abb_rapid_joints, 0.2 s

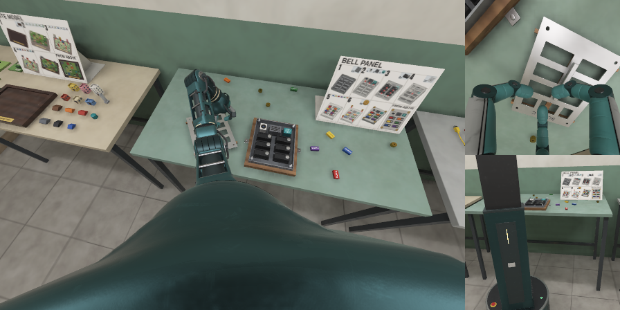R joints -6 47 60 -42 -104 -100, 617 -11 936, 0 0 -100, -8 100 0, 33, tips 0 -25 136, 21 12 136, -22 12 136. Torso joints 696. Base. Head -7 62. Camera 95 -7 1571, 46 -6 -88, -12 -99 0
MoveAbsJ [-6.5,47.1,60.1,-41.7,-104.3,-100.0], vmax, fine, tool0;
g_MoveTo 33.3;
Set_thumb [0.0,-25.2,136.4];
Set_index [21.4,12.3,136.0];
Set_middle [-21.6,12.5,136.4];
Set_torso [695.7];
Set_base [0.0,0.0,0.0];
Set_head [-6.7,62.0];

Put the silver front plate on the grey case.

MoveAbsJ [-6.5,47.2,59.8,-41.6,-104.2,-100.0], vmax, fine, tool0;
g_MoveTo 33.4;
Set_thumb [0.0,-25.2,136.3];
Set_index [21.4,12.9,136.1];
Set_middle [-21.7,12.4,136.4];
